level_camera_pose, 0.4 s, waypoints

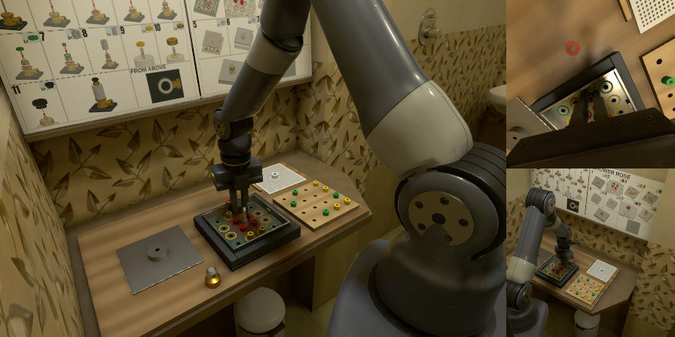R -53 442 631, 0 100 0, 95 0 32, 13. Base. Camera 492, -2 47 88, 100 5 0
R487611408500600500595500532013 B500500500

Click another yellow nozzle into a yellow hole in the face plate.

R487611408500600499595500532000
